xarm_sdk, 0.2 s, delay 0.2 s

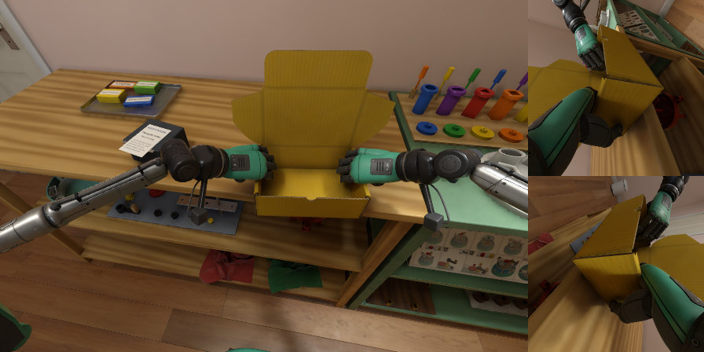R 547 -129 885, 58 9 -81, -9 99 5, 4, tips 14 42 123, 20 61 124, 4 62 126, -12 64 121, -28 64 109. L 511 109 893, 59 -2 -81, -17 97 -15, 6, tips 14 -42 122, 21 -63 123, 4 -64 125, -12 -66 121, -28 -69 109. Base. Head 10 43. Camera 116 15 1335, 66 13 -74, 17 -98 -1
right.set_servo_cartesian([547.0, -128.6, 884.7, 176.4, 36.1, -177.1])
right.set_gripper_position(37)
right.move_thumb(13.5, 42.1, 122.6)
right.move_index(20.2, 60.7, 123.5)
right.move_middle(3.6, 61.7, 125.6)
right.move_ring(-12.4, 63.6, 121.0)
right.move_little(-27.8, 64.0, 109.5)
left.set_servo_cartesian([510.5, 108.9, 893.4, -169.6, 35.0, -164.3])
left.set_gripper_position(52)
left.move_thumb(14.0, -42.4, 122.3)
left.move_index(20.6, -63.1, 123.3)
left.move_middle(3.7, -63.5, 124.7)
left.move_ring(-12.1, -65.9, 121.4)
left.move_little(-27.7, -68.8, 109.5)
base.move(0.0, 0.0, 0.0)
head.move(10.1, 43.0)

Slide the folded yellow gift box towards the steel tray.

right.set_servo_cartesian([547.6, -129.2, 876.6, 176.4, 36.6, -176.9])
right.set_gripper_position(0)
right.move_thumb(15.9, 65.2, 111.6)
right.move_index(20.7, 53.2, 120.7)
right.move_middle(4.1, 52.8, 122.0)
right.move_ring(-12.2, 62.6, 120.8)
right.move_little(-27.3, 62.1, 109.2)
left.set_servo_cartesian([511.1, 108.0, 887.4, -169.6, 36.4, -164.1])
left.set_gripper_position(0)
left.move_thumb(16.9, -48.3, 120.4)
left.move_index(20.6, -62.5, 123.6)
left.move_middle(4.7, -58.5, 121.7)
left.move_ring(-12.3, -64.9, 121.2)
left.move_little(-27.6, -67.5, 108.9)
base.move(0.0, -0.1, 0.0)
head.move(10.1, 42.9)
